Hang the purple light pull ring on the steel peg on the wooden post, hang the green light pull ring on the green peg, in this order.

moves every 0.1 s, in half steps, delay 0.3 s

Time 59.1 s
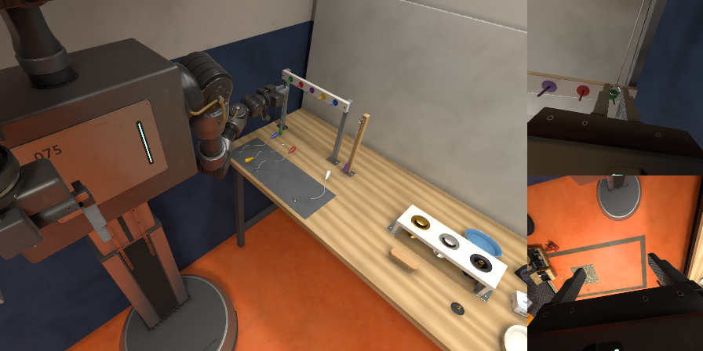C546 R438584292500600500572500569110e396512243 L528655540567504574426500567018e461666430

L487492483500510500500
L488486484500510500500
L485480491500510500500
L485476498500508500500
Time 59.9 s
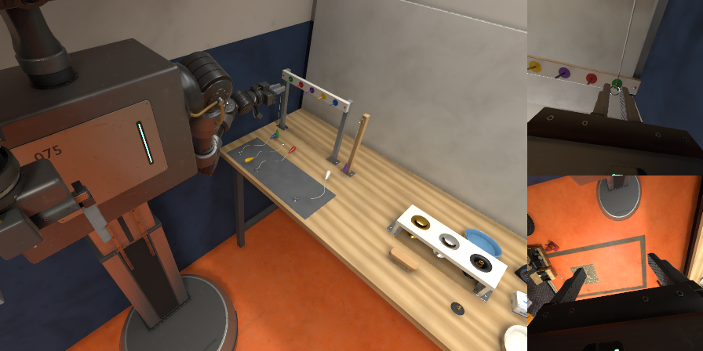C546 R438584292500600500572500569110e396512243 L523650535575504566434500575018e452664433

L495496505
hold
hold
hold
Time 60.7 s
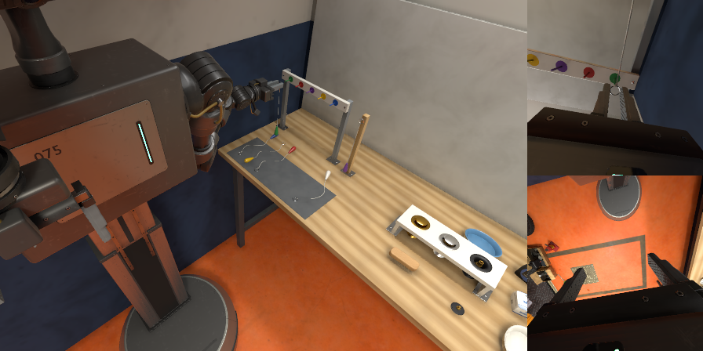C546 R438584292500600500572500569110e396512243 L522648537576504565435500576018e450663435

hold
hold
hold
hold
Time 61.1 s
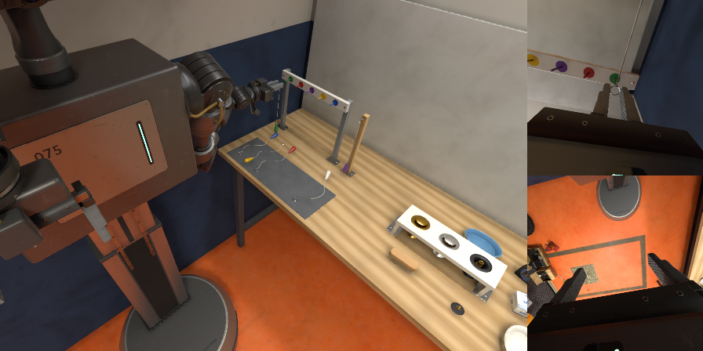C546 R438584292500600500572500569110e396512243 L522648537576504565435500576018e450663435

hold
hold
hold
hold
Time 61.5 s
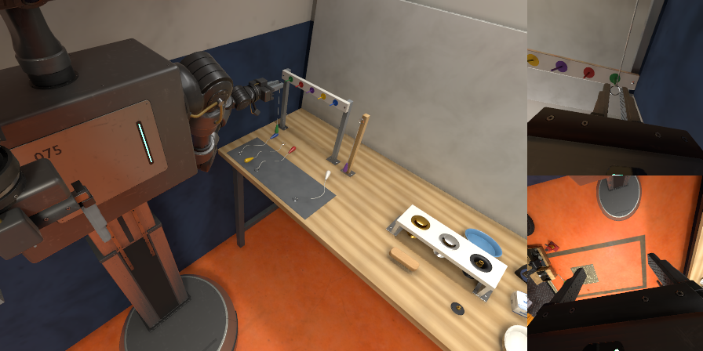C546 R438584292500600500572500569110e396512243 L522648537576504565435500576018e450663435

hold
hold
hold
hold
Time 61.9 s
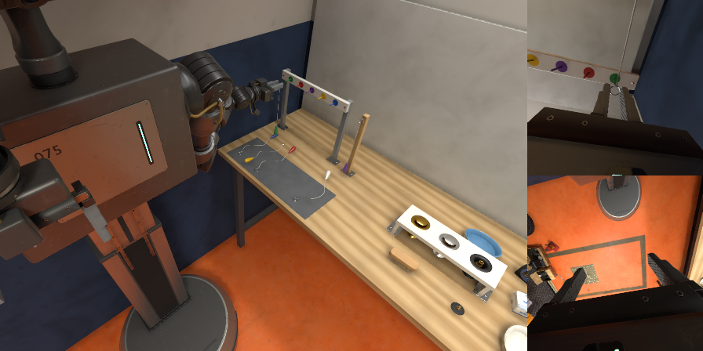C546 R438584292500600500572500569110e396512243 L522648537576504565435500576018e450663435

hold
hold
hold
hold
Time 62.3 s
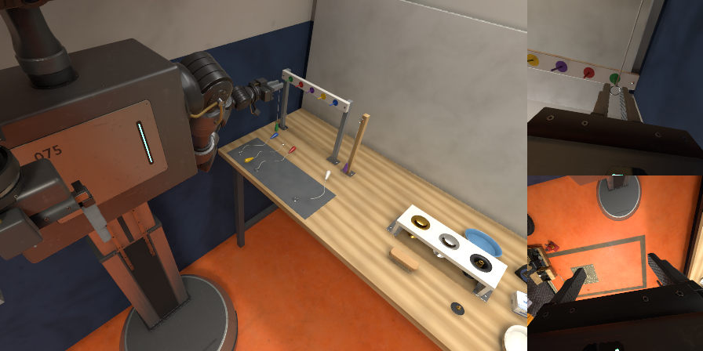C546 R438584292500600500572500569110e396512243 L522648537576504565435500576018e450663435

hold
hold
hold
hold
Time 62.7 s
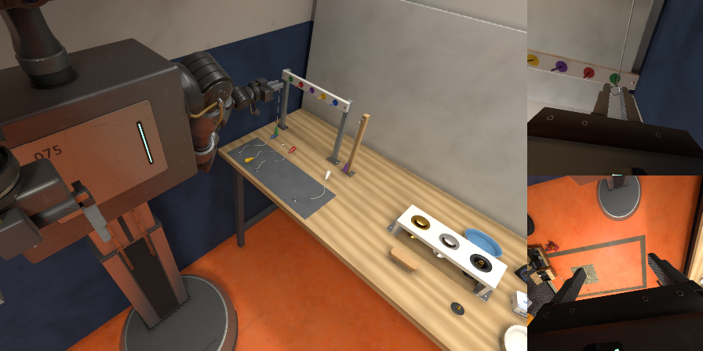C546 R438584292500600500572500569110e396512243 L522648537576504565435500576018e450663435

hold
hold
hold
hold
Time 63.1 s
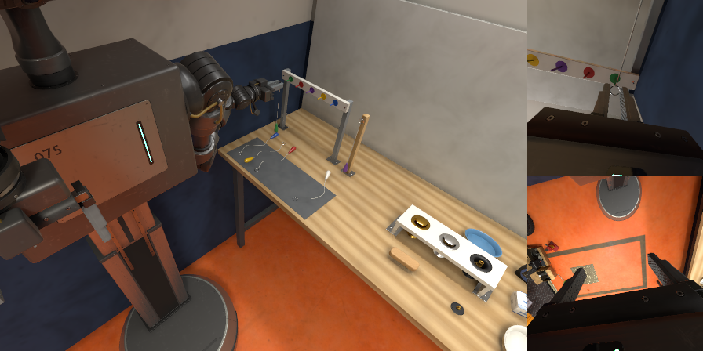C546 R438584292500600500572500569110e396512243 L522648537576504565435500576018e450663435

hold
hold
hold
hold
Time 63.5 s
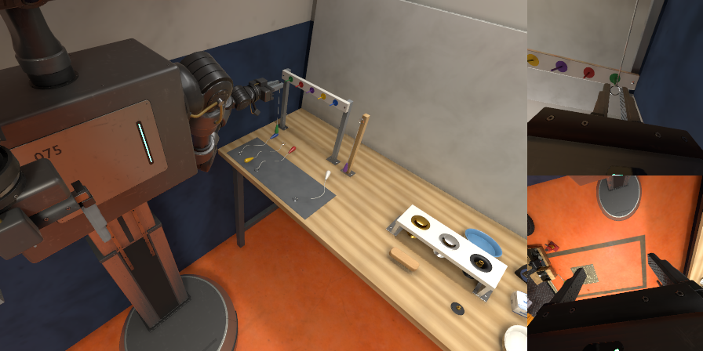C546 R438584292500600500572500569110e396512243 L522648537576504565435500576018e450663435

hold
L503500503
L506500507
L513498511
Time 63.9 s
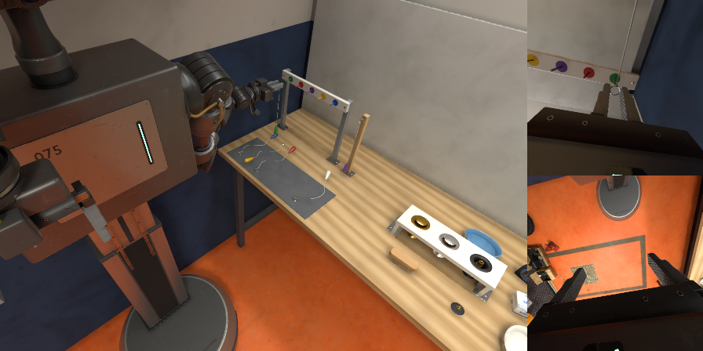C546 R438584292500600500572500569110e396512243 L522648537576504565435500576018e450663435

L520498514
L525498518
L523500519
L521500519
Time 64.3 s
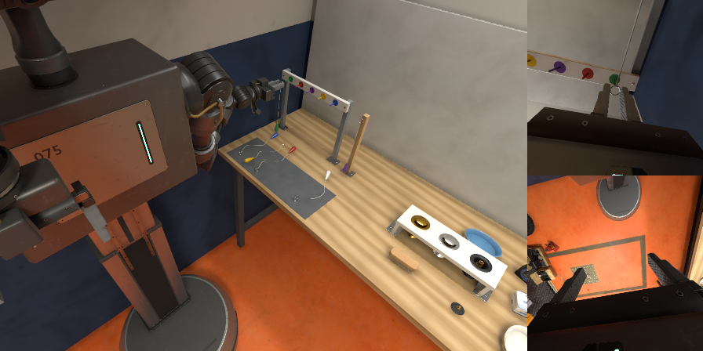C546 R438584292500600500572500569110e396512243 L524648539576504565435500576018e451662437

L521498517
L521500517
L518500514
L513500511
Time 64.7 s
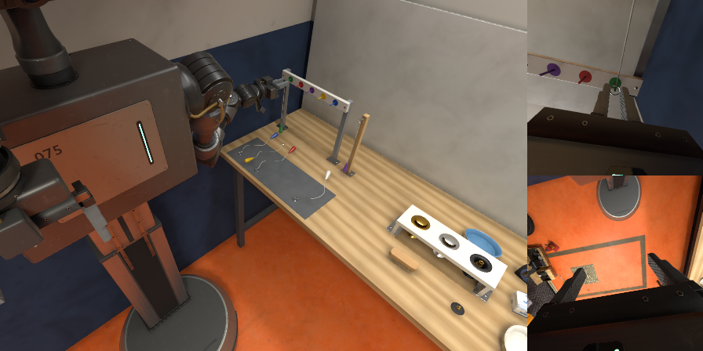C546 R438584292500600500572500569110e396512243 L528648542576504565435500576018e454662440

L506500507
hold
L500500500
hold
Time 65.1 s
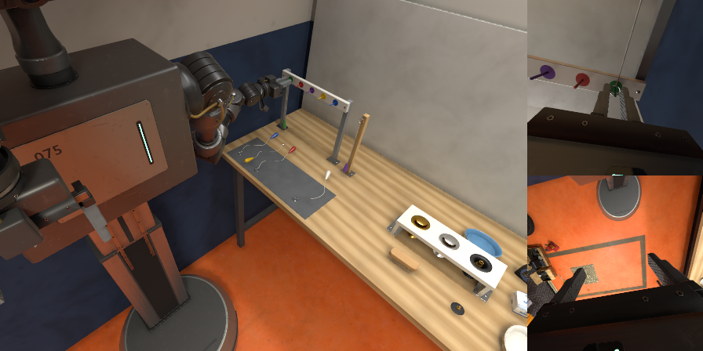C546 R438584292500600500572500569110e396512243 L531648545576504565435500576018e457660443

hold
hold
hold
hold
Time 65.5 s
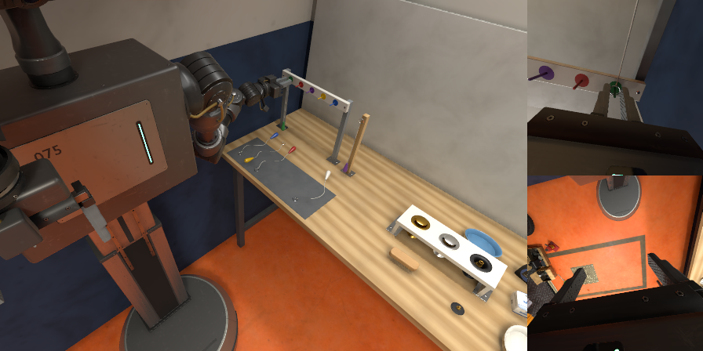C546 R438584292500600500572500569110e396512243 L531648545576504565435500576018e457660443

hold
hold
hold
hold
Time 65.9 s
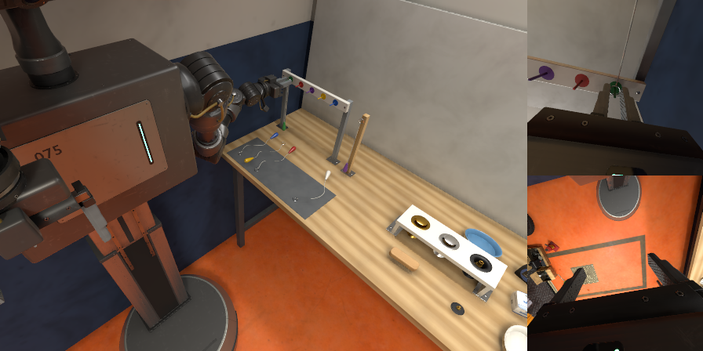C546 R438584292500600500572500569110e396512243 L531648545576504565435500576018e457660443

hold
hold
hold
hold
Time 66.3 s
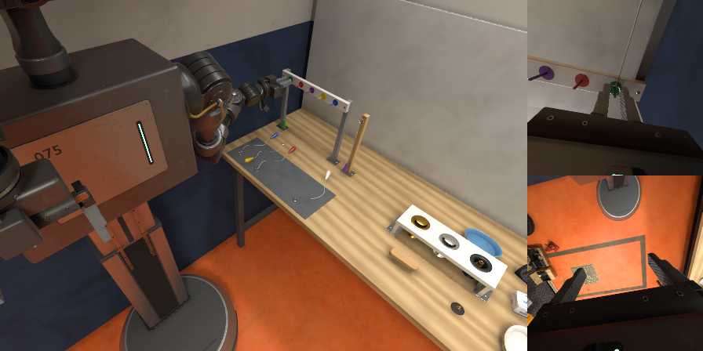C546 R438584292500600500572500569110e396512243 L531648545576504565435500576018e457660443

hold
hold
hold
hold
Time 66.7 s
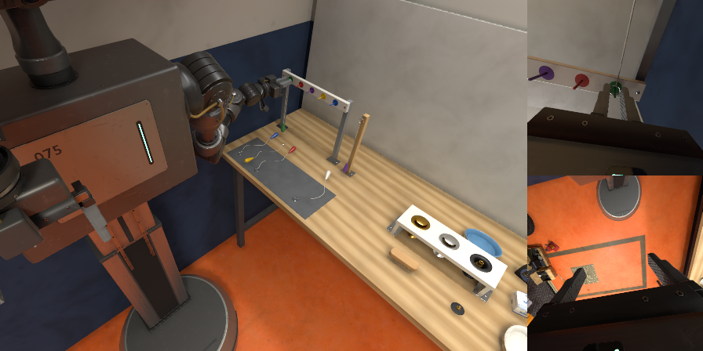C546 R438584292500600500572500569110e396512243 L531648545576504565435500576018e457660443

hold
hold
hold
hold
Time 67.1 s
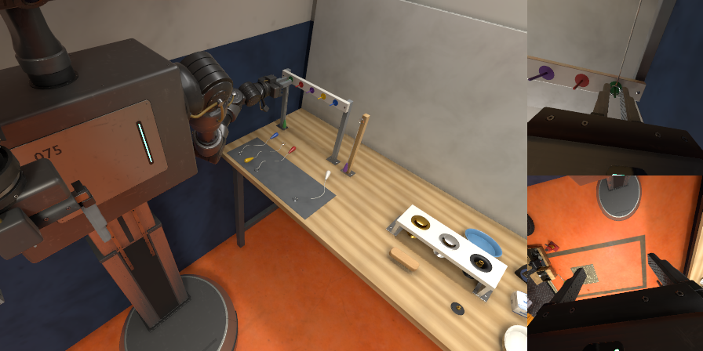C546 R438584292500600500572500569110e396512243 L531648545576504565435500576018e457660443

hold
hold
hold
hold
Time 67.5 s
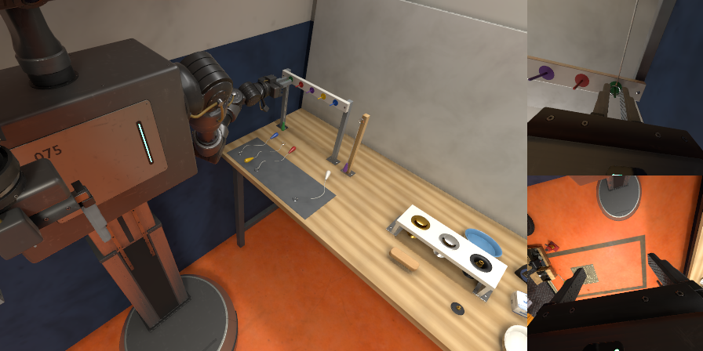C546 R438584292500600500572500569110e396512243 L531648545576504565435500576018e457660443

hold
hold
hold
hold
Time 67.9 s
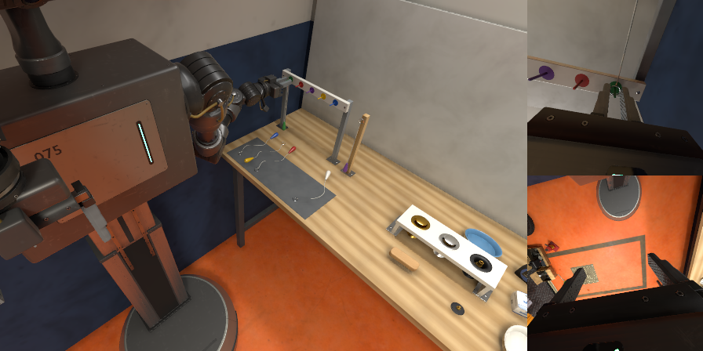C546 R438584292500600500572500569110e396512243 L531648545576504565435500576018e457660443

hold
hold
hold
hold
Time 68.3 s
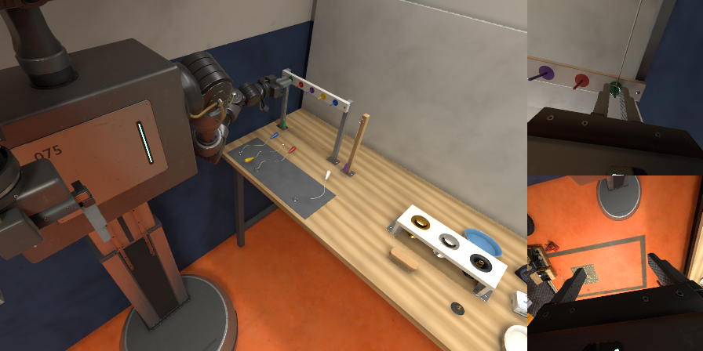C546 R438584292500600500572500569110e396512243 L531648545576504565435500576018e457660443

hold
hold
hold
L500500500500500500514
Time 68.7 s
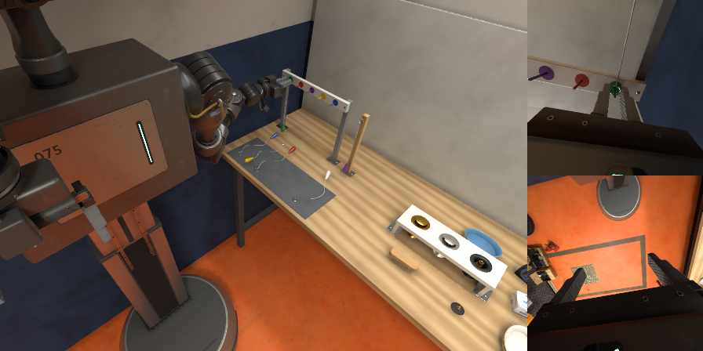C546 R438584292500600500572500569110e396512243 L531648545576504565435500576018e457660443

hold
hold
hold
hold
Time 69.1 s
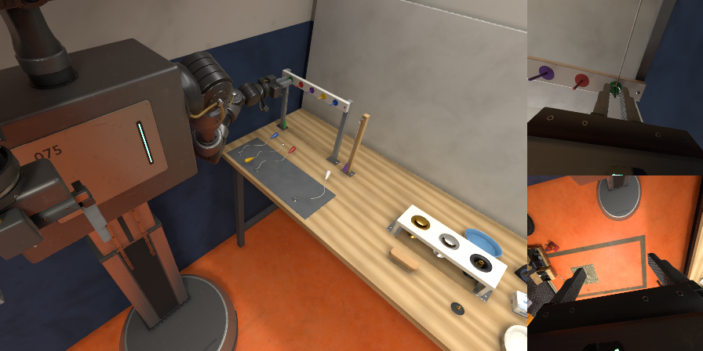C546 R438584292500600500572500569110e396512243 L531648545576504565435500576021e457660443

hold
L498498499
L490498492
L477500481e489508480
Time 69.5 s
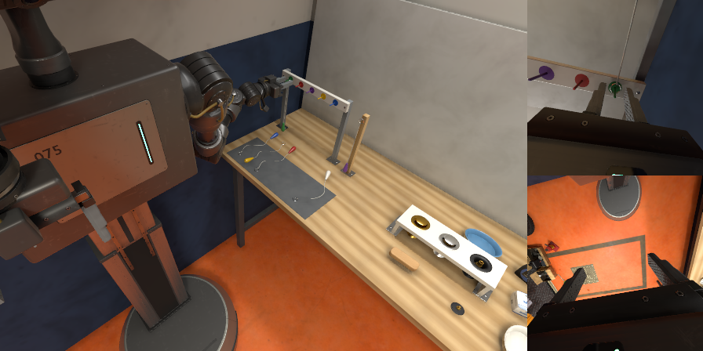C546 R438584292500600500572500569110e396512243 L531648545576504565435500576032e457660443

L456500464
L438500448
L424498436
L424498436
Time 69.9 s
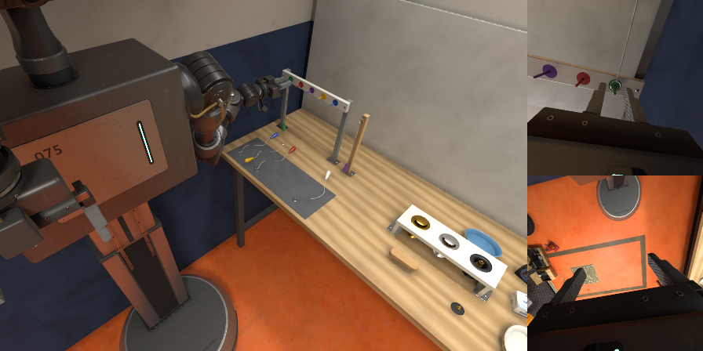C546 R438584292500600500572500569110e396512243 L528648542576504565435500576032e454662439

L438500448
L458500465e472506464
L482502484
hold
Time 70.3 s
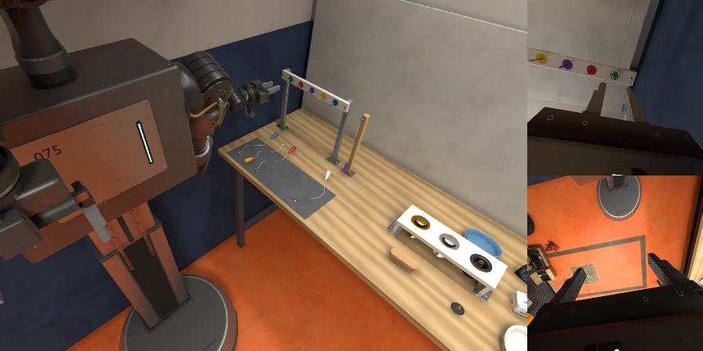C546 R438584292500600500572500569110e396512243 L514648530576504565435500576032e443664428

hold
hold
hold
hold
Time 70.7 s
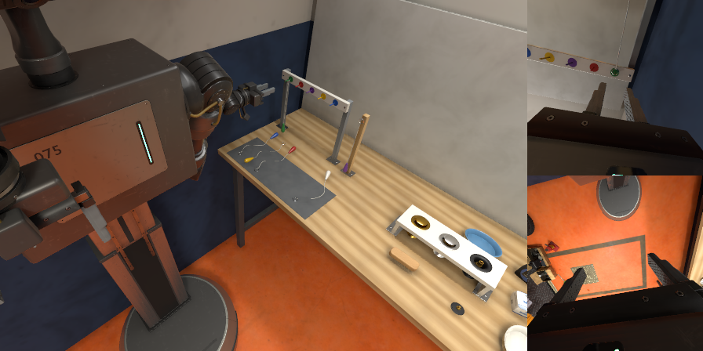C546 R438584292500600500572500569110e396512243 L511648528576504565435500576032e442664426

hold
hold
L500500500
hold
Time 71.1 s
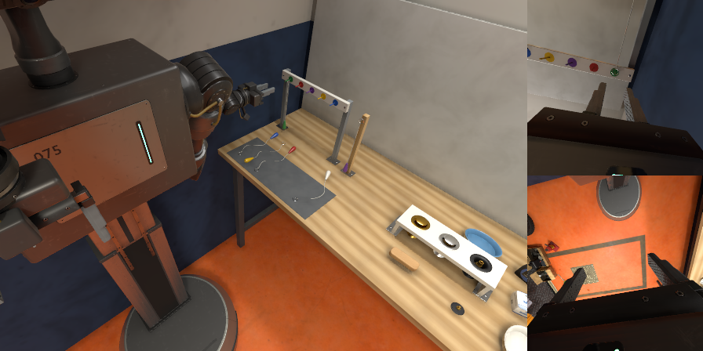C546 R438584292500600500572500569110e396512243 L511648528576504565435500576032e442664426

hold
hold
hold
hold
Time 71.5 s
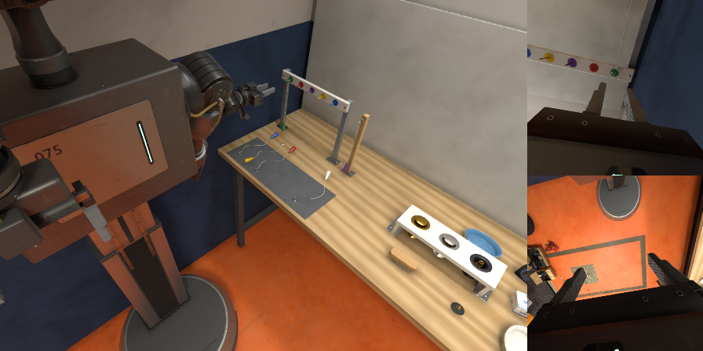C546 R438584292500600500572500569110e396512243 L511648528576504565435500576032e442664426

hold
hold
hold
hold
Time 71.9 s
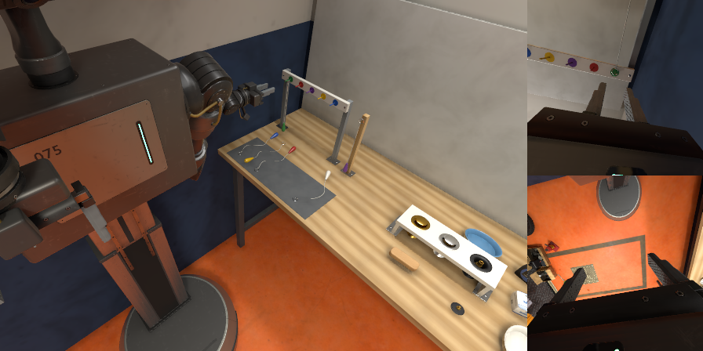C546 R438584292500600500572500569110e396512243 L511648528576504565435500576032e442664426

hold
hold
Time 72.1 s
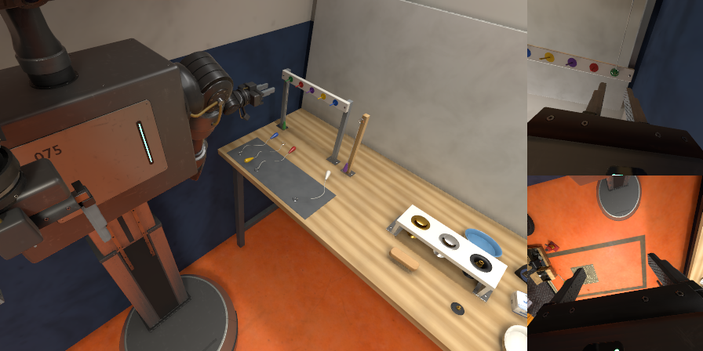C546 R438584292500600500572500569110e396512243 L511648528576504565435500576032e442664426

hold
hold
hold
hold
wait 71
done
